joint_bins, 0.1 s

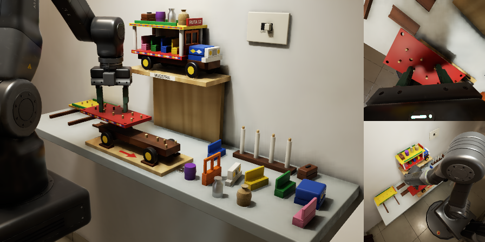R joints -25 27 107 0 46 -15, 426 99 911, 0 1 -100, 63 -77 0, 61. Torso joints 433. Base. Camera -253 -732 1222, 73 61 -32, 64 -77 1

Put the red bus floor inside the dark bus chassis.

138 126 132 128 126 118 117 128 128 128 128
